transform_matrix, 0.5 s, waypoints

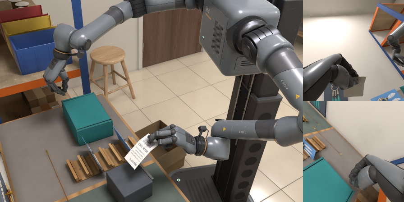R 689 -63 978, -22 -12 -97, 86 44 -25, 0, tips 16 43 122, 24 54 125, 6 51 125, -13 51 121. L 400 270 981, 91 -25 -33, -38 -16 -91, 0, tips 16 -38 124, 24 -50 125, 6 -56 124, -13 -41 61. Base. Camera 567 981 1677, -18 -78 -60, -98 20 3
right matrix: -0.455 0.862 -0.224 0.689 0.890 0.441 -0.115 -0.063 -0.001 -0.252 -0.968 0.978; gripper: 0.000; thumb: 0.016 0.043 0.122; index: 0.024 0.054 0.125; middle: 0.006 0.051 0.125; ring: -0.013 0.051 0.121
left matrix: -0.175 -0.379 0.909 0.400 -0.954 -0.163 -0.251 0.270 0.243 -0.911 -0.333 0.981; gripper: 0.000; thumb: 0.016 -0.038 0.124; index: 0.024 -0.050 0.125; middle: 0.006 -0.056 0.124; ring: -0.013 -0.041 0.061
base: 0.000 0.000 0.000

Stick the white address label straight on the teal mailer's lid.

right matrix: -0.450 0.865 -0.222 0.690 0.893 0.437 -0.108 -0.064 0.003 -0.247 -0.969 0.979; thumb: 0.016 0.045 0.122; index: 0.024 0.053 0.124; middle: 0.006 0.051 0.124
left matrix: -0.171 -0.382 0.908 0.476 -0.957 -0.155 -0.245 0.183 0.235 -0.911 -0.339 0.993; thumb: 0.017 -0.044 0.122; index: 0.024 -0.050 0.124; middle: 0.006 -0.055 0.123; ring: -0.013 -0.041 0.060
